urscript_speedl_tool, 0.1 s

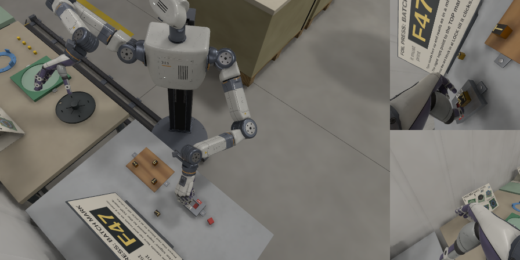R -493 823 640, -10 67 -74, -99 -9 5, 96, tips 15 -12 123, 21 106 124, 4 106 125, -13 107 122, -28 104 102. L 29 1202 344, 37 88 -31, 63 1 78, 22, tips 15 -20 124, 15 -73 126, 7 -43 70, -10 -40 61, -21 -39 55. Base. Camera 1251, 4 86 50, 100 -5 0

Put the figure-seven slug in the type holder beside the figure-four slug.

speedl(in_tool([0.000, 0.000, 0.000, 0.00, 0.00, 0.00]), a=5) # right
rq_move(0) # right
set_thumb([0.000, 0.000, 0.000]) # right
set_index([0.000, 0.000, 0.000]) # right
set_middle([0.000, 0.000, 0.000]) # right
set_ring([0.000, 0.000, 0.000]) # right
set_little([0.000, 0.000, 0.000]) # right
speedl(in_tool([0.012, -0.045, -0.036, -0.23, 0.43, -0.47]), a=5) # left
rq_move(197) # left
set_thumb([0.000, 0.000, 0.000]) # left
set_index([0.000, 0.000, 0.000]) # left
set_middle([0.000, 0.000, 0.000]) # left
set_ring([0.000, 0.000, 0.000]) # left
set_little([0.000, 0.000, 0.000]) # left
set_base([0.000, 0.000, 0.00])
